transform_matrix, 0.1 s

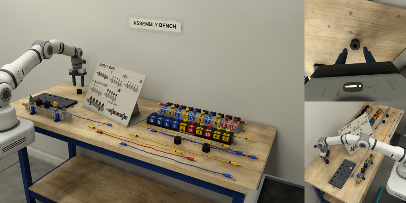R 784 161 67, -1 0 -100, 23 -97 0, 50. Base. Camera -716 -1198 741, 82 43 -38, 47 -88 1
matrix: 0.973 0.230 -0.010 0.784 0.230 -0.973 -0.001 0.161 -0.010 -0.002 -1.000 0.067; gripper: 0.050
base: 0.000 0.000 0.000

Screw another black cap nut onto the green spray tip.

matrix: 0.951 0.310 -0.004 0.787 0.310 -0.951 0.002 0.162 -0.003 -0.003 -1.000 0.058
